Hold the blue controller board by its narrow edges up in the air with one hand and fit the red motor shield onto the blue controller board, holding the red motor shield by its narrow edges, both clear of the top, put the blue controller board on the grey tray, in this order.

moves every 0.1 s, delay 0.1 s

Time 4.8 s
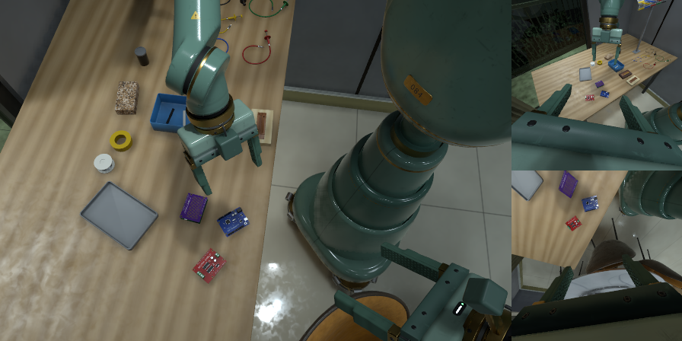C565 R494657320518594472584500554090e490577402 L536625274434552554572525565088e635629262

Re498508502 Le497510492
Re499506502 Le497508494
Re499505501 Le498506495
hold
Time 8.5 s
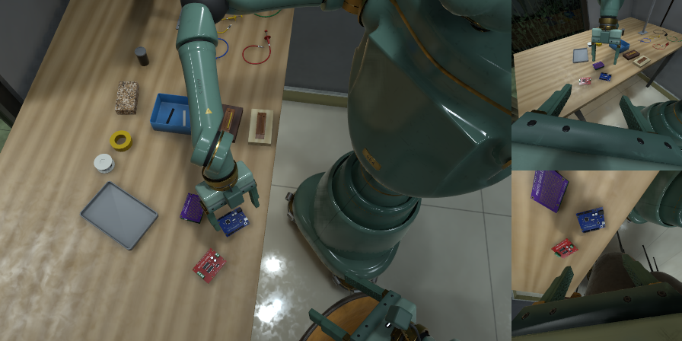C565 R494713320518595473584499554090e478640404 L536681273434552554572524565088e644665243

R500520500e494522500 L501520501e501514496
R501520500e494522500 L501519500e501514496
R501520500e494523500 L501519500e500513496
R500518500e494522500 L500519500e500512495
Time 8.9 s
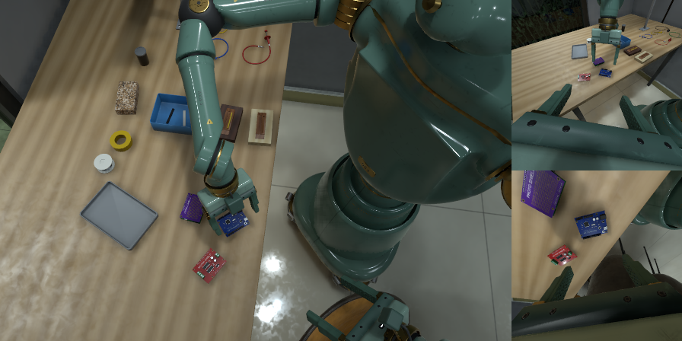C565 R494722320518595473584499554090e476650404 L536690273434552554572524565088e644671241

R500519501e493523501 L500520501e500512495
R500521501e493525501 L501521501e500512495
R500520500e493524500 L501519501e500511495
R501516500e493523500 L501516501e500510495
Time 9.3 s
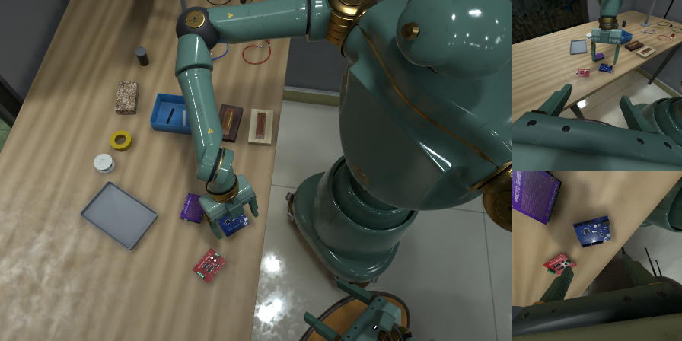C565 R494731320518595473584499554090e473661404 L536699274434552554572524565088e645676239

R501511500e494518501 L500511500e500506496
R501507501e496513501 L501507501e500503497
Re498508501 L501504501e500500499
hold
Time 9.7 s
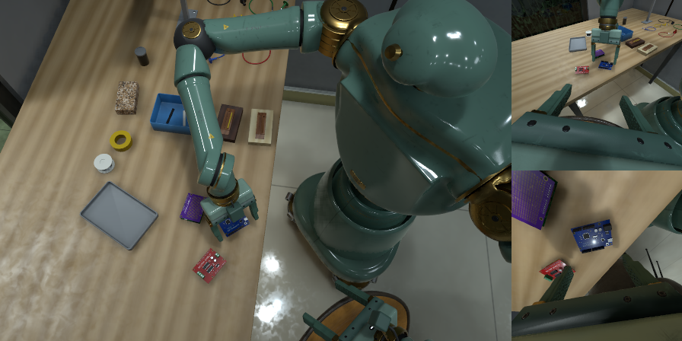C565 R494734320518595473584499554090e471667404 L536702274434552554572524565088e645677238

L501500500
hold
hold
hold
R500504501500500501500
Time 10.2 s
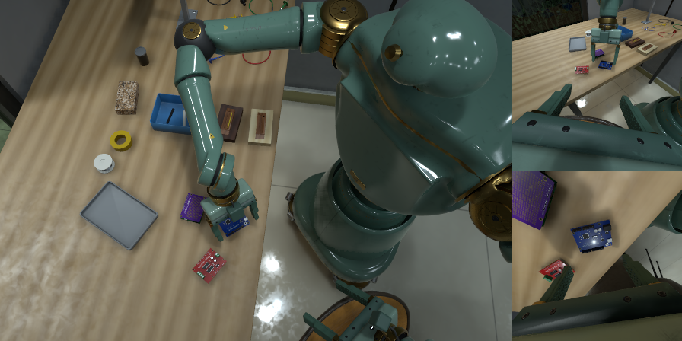C565 R494734320518595473584499554090e471667404 L536702274434552554572524565088e645677238

R500508501
R501513502499501500500
R501517502
R501518502
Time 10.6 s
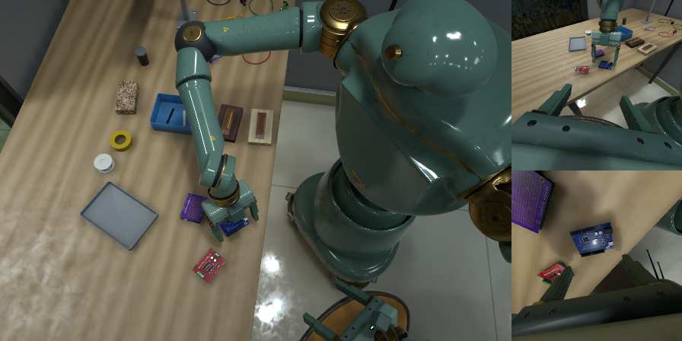C565 R494738321517594472585500553090e471670405 L536702274434552554572524565088e645677238

R501515502
R501511501500500501500
R500506501
R500503501
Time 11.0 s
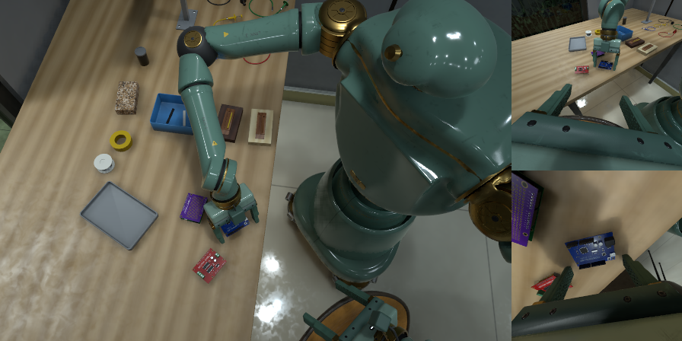C565 R494744321517595472585500553090e471673405 L536702274434552554572524565088e645677238

R500502501
hold
hold
R500502501500500500500
R500503501
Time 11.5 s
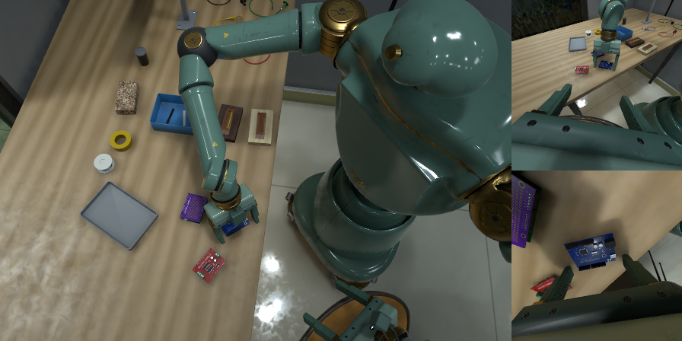C565 R494744321517594472585500553090e471673405 L536702274434552554572524565088e645677238

hold
hold
R500503501500500501460
R500503501500500501460
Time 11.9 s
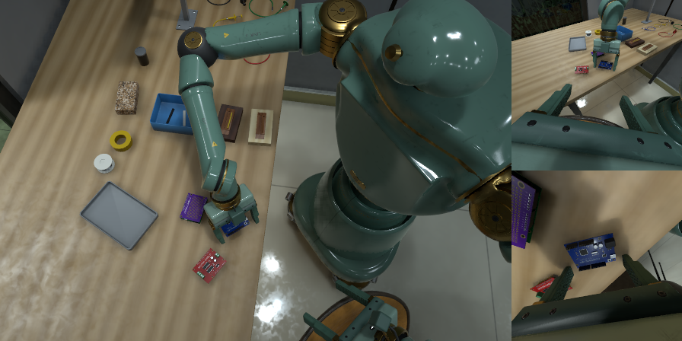C565 R494744321518594472585500553075e471673405 L536702274434552554572524565088e645677238

R499503500500500501460
R499503499500500500490
R499503499500500500490
R500503500500500501490
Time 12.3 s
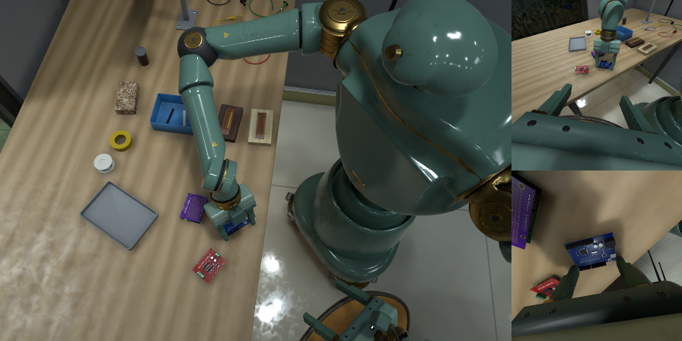C565 R494744321518594472585499553068e471673405 L536702274434552554572524565088e645677238

hold
hold
R500499500
R500494500
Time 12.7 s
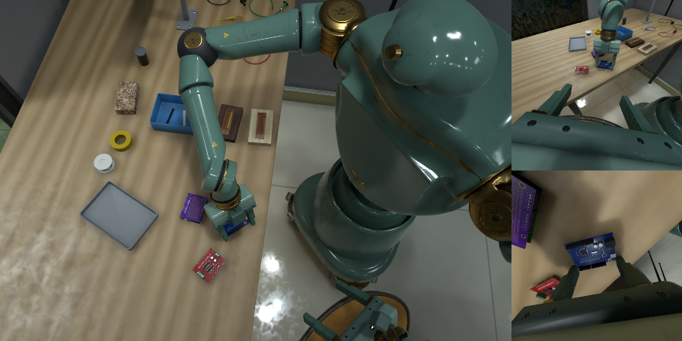C565 R494744321517595473585500553068e471673404 L536703274434552554572524565088e645677238

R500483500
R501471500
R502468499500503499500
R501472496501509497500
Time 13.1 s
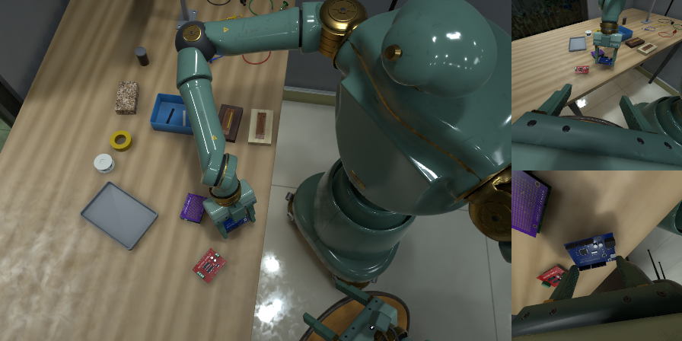C565 R494734321517595472586500551068e471667406 L536702274434552554572524565088e645677238

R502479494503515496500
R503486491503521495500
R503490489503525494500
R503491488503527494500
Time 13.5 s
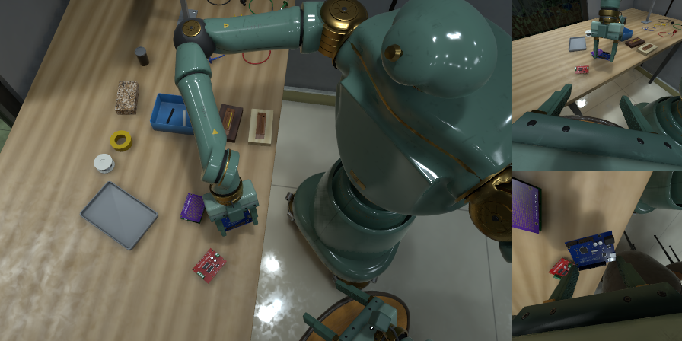C565 R495727317515595472597491524068e471665403 L536702274434552554572524565088e645677238

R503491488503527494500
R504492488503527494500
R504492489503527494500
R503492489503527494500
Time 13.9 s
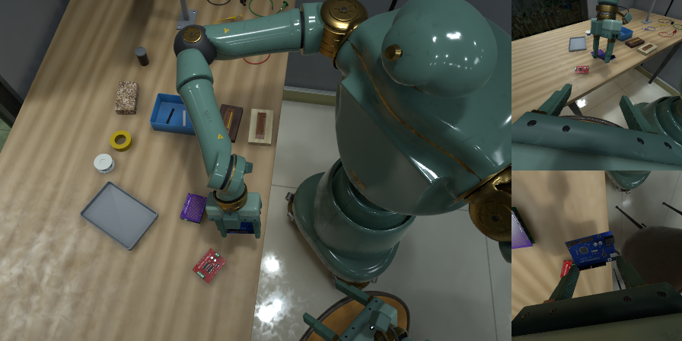C565 R497724312512595471597483483068e472665398 L536702274434552554572524565088e645677238

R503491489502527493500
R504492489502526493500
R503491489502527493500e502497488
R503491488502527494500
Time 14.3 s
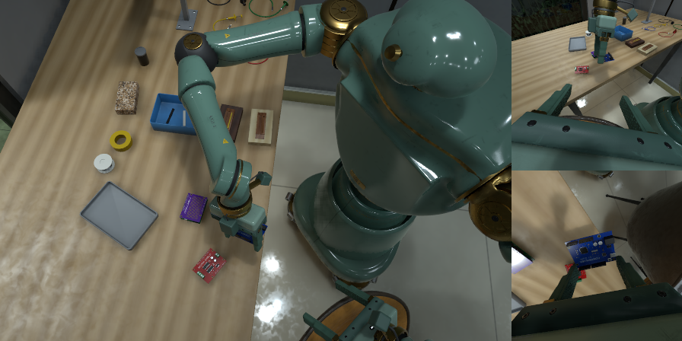C565 R498720307509595470580475445068e472665393 L536703274434552554572524565088e645677238

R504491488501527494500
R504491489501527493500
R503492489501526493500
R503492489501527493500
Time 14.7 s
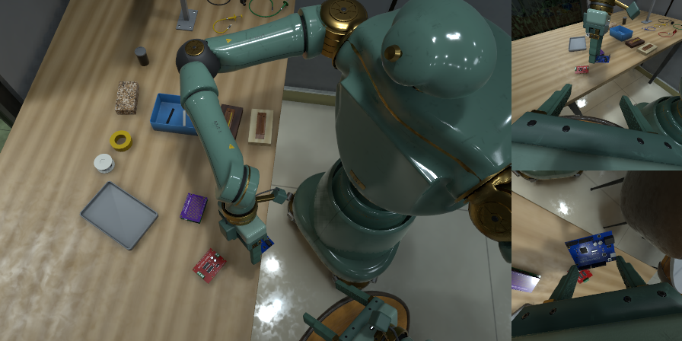C565 R499717302506595469549470418068e474665388 L536702274434552554572524565088e645677238

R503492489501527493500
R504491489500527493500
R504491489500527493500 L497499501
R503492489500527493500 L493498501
